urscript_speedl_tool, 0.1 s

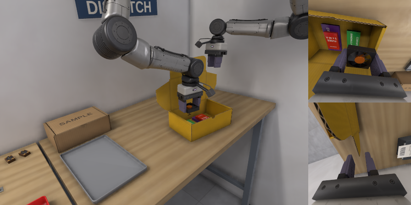R 285 221 953, -9 99 -12, -51 6 86, 30. L 129 348 749, -2 100 4, -88 0 -47, 59. Base. Camera 1321, -3 39 92, 100 6 0

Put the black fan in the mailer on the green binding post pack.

speedl(in_tool([0.000, 0.000, 0.000, 0.00, 0.00, 0.00]), a=5) # right
rq_move(173) # right
speedl(in_tool([-0.014, -0.053, 0.027, 0.03, -0.01, -0.10]), a=5) # left
rq_move(101) # left
set_base([0.000, 0.000, 0.00])
